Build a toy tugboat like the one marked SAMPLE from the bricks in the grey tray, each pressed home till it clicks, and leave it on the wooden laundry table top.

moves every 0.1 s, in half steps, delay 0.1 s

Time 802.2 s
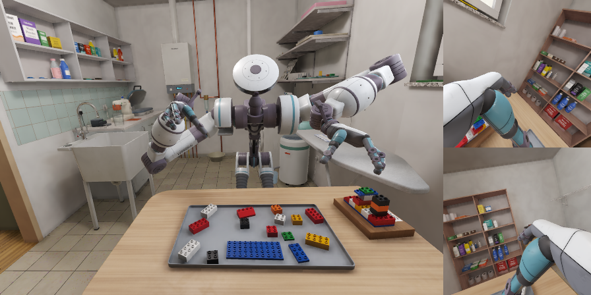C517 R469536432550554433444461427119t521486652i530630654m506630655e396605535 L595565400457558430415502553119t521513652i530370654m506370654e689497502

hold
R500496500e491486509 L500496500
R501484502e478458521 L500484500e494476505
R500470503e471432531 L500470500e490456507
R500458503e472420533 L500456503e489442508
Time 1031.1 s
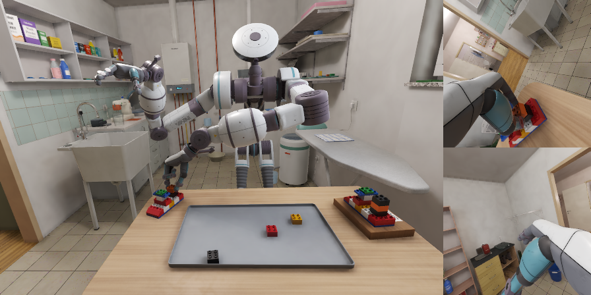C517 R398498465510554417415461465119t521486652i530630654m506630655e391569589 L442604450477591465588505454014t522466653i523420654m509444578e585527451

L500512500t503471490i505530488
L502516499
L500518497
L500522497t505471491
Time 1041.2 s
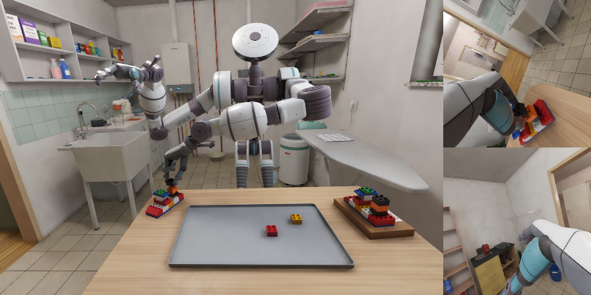C517 R398498465510554417415461465119t521486652i530630654m506630655e391569589 L442596450475588461588504453013t522466653i523421654m509444579e586523451

L500514500501498502500
L500512500
hold
L500506500
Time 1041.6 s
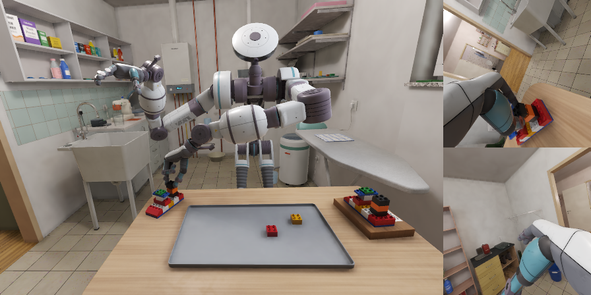C517 R398498465510554417415461465119t521486652i530630654m506630655e391569589 L441599450475589461589505455013t522466653i523421654m509444579e586526451

L500506500
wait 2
L500508500
L500512500499498498500
L500516500
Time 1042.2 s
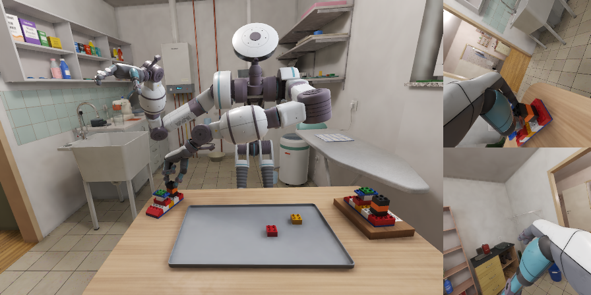C517 R398498465510554417415461465119t521486652i530630654m506630655e391569589 L441599450475588461589505454013t521466653i523421654m509444579e587526451

L500520500
L499522498
L499518498
L499520498t504470490
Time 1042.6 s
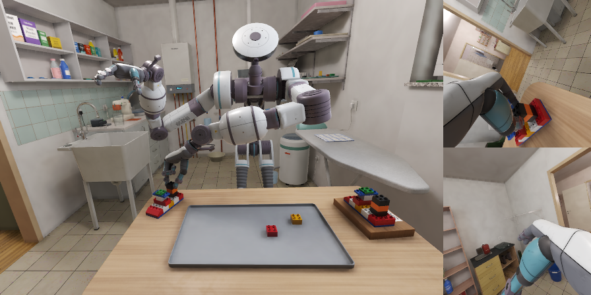C517 R398497466510554417415461465119t521486652i530630654m506630655e391569589 L441601450475588460589505455013t520466653i523421654m509444579e586527451

hold
L499516498
L499512498
L499510498
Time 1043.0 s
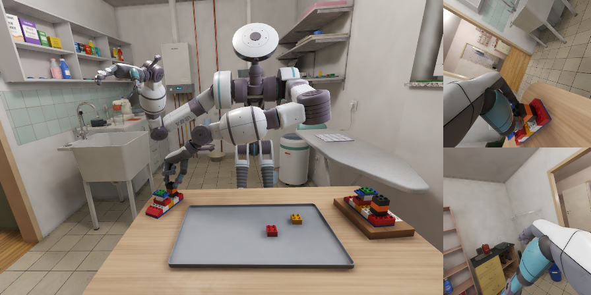C517 R398498466510554417415461465119t521486652i530630654m506630655e391569589 L441601450475588460589505456013t520466652i523421654m509444579e586527451

L500508497
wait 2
L500504500t502485496i502515495
L500500500t499500500i500501500
L499498498t500501500i500499500
L499494498
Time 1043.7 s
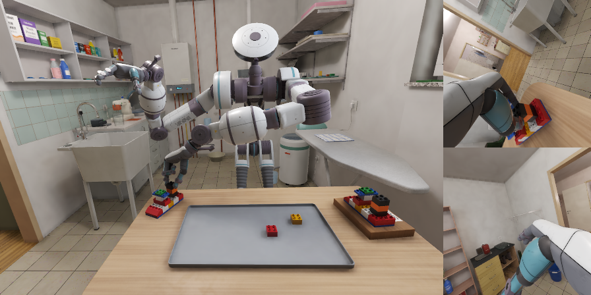C517 R398498465510554417415461465119t521486652i530630654m506630655e391569589 L441600450475588460589505455014t520467653i523420654m509444579e586527451

L500482500t500500499i500499500e500482497
L501470502e502474496
L504462499499502498500t500504500i499496500m500500501e500468497
L509460496496502495500t501505501i499493500m500501506
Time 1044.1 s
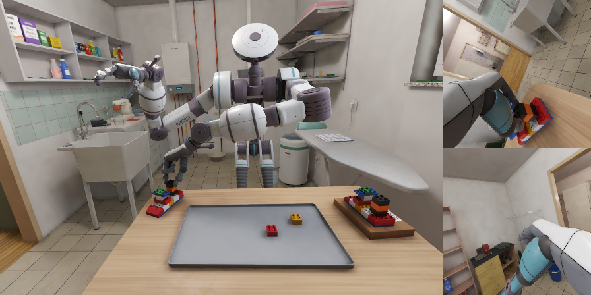C517 R398498465510554417415461465119t521486652i530630654m506630655e391569589 L441597450475588460589505455017t520469652i523418655m509444579e586524451

L523474488495502489500i499494500m500502509
L534496483492502486500t501501501m500501509
L529512486493502488500t501500500m500500503
L514520492496502491500m500500503
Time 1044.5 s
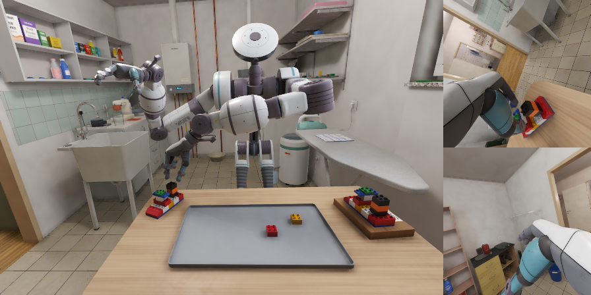C517 R398498465510554417415461465119t521486652i530630654m506630655e391569589 L446592448480588457589497454024t520473653i522411655m509446588e588517450

L503522498i500501500m500500503
L500520500
L500518500m500499503
L502522499500500500500
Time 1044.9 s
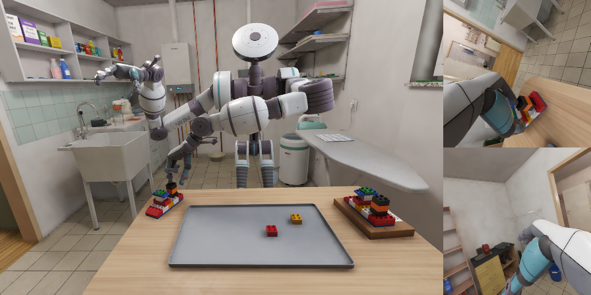C517 R398498465510554417415461465119t521486652i530630654m506630655e391569589 L448595447483588456588493453023t521473653i522412655m509446591e587517450

L502528499e496508501
L502530499
L502532499i500498501
L502530499
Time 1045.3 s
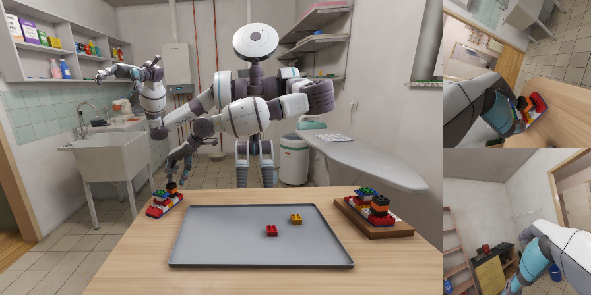C517 R398497466510554416415461465119t521486652i530630654m506630655e391569589 L448595447481587455588495453023t521473653i522413654m509446593e588518450

L503522498
L503514498
L502506499i499497501
L500496500i500497501
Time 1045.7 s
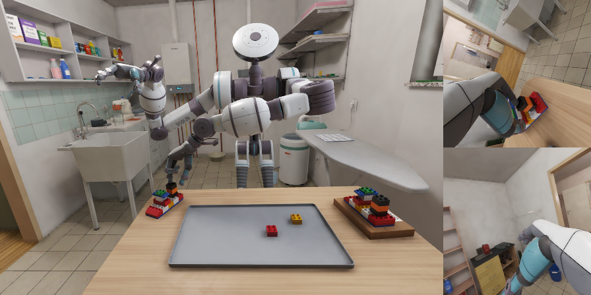C517 R398498466510554417415461465119t521486652i530630654m506630655e391569589 L448595447481588456588496453023t521472653i522412655m509446593e588518450

L500488500
L500478500
L500474500i500501499
L500474500i500502499
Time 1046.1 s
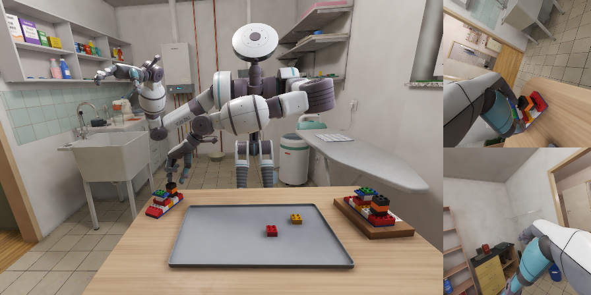C517 R398498465510554417415461465119t521486652i530630654m506630655e391569589 L448594447483588456588494453025t521472653i522410656m509445593e588516450

L500480500
L500488500
L500496500
hold
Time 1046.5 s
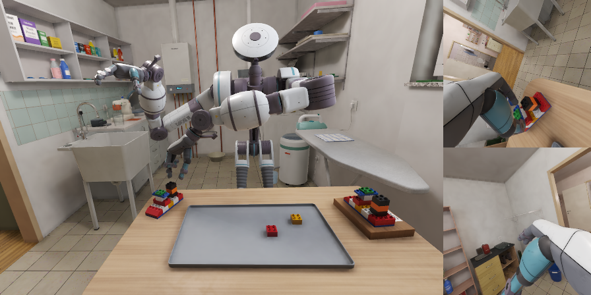C517 R398497465510554417415461465119t521486652i530630654m506630655e391569589 L448589447483588455588493453024t521472653i522411655m509445593e588513450

hold
hold
L500490500t500504500i499496500e500486500
L500476500t500508500i499492500
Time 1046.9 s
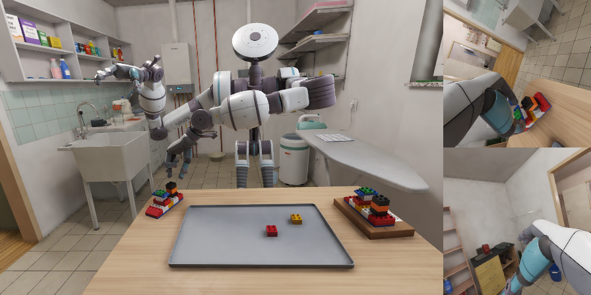C517 R398498465510554417415461465119t521486652i530630654m506630655e391569589 L448588447483588456588493453024t521473653i522411655m509445593e588513450

L500450500t500511500i499490500
L501430502t500511500i499489500
L502406503t500511500i500489500e507444503
L504396505t500511500i500489500e508436504
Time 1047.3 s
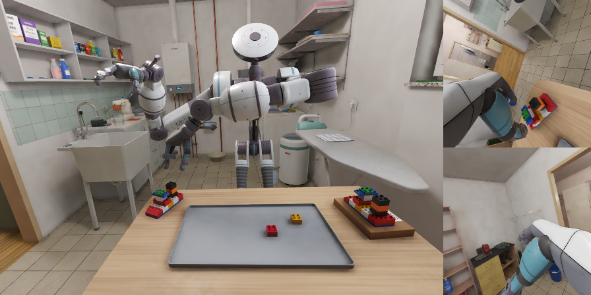C517 R398498465510554417415461465119t521486652i530630654m506630655e391569589 L448576447483588455588493453043t521485653i521399655m509445593e589508450

L509396506t500511500i500490500e514440505
L511410509e516450505
L518432514
L524454520
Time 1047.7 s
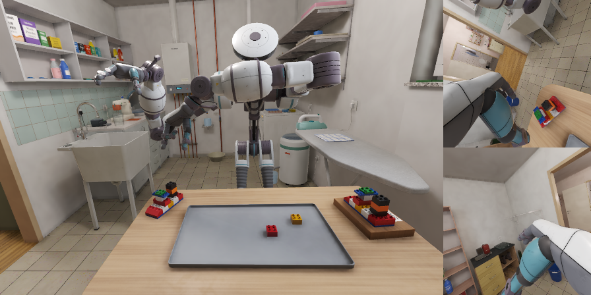C517 R398497465510554416415461465119t521486652i530630654m506630655e391569589 L450556449483588455588493453060t521497653i521387655m509445593e592495451

L532478524
L533496525
L527510520
L515510511
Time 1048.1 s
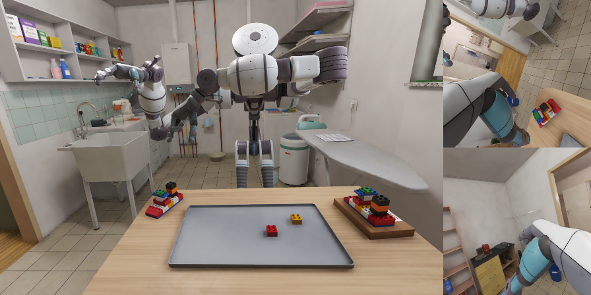C517 R398498465510554417415461465119t521486652i530630654m506630655e391569589 L456552454483588455588493453061t521497653i521387655m509445593e597491451

L505508504
hold
hold
hold
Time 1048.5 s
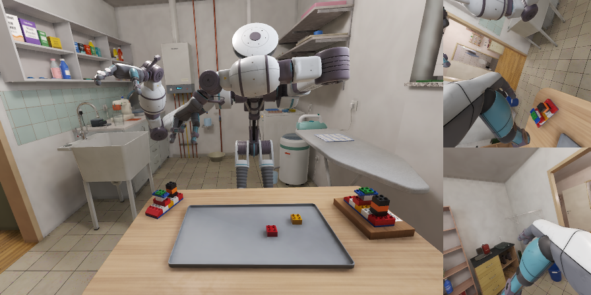C517 R398498465510554417415461465119t521486652i530630654m506630655e391569589 L458553454483588455588493453061t521497653i521387655m509445593e599492451

hold
hold
hold
hold
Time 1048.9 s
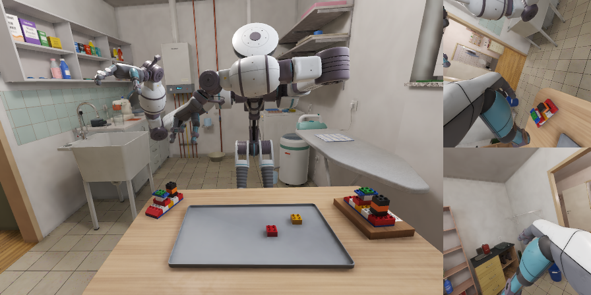C517 R398498465510554417415461465119t521486652i530630654m506630655e391569589 L458553454483588456588493453061t521497653i521387655m509445593e599492451

hold
hold
hold
hold
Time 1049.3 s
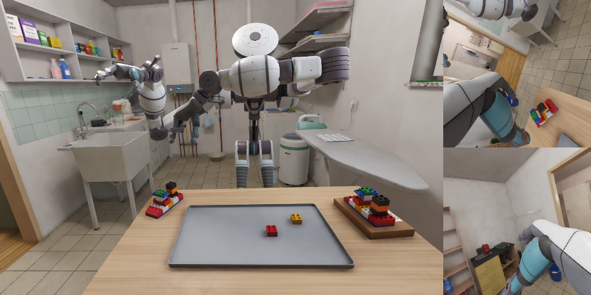C517 R398498465510554417415461465119t521486652i530630654m506630655e391569589 L458553454483588456588493453061t521497653i521387655m509445593e599492451

done
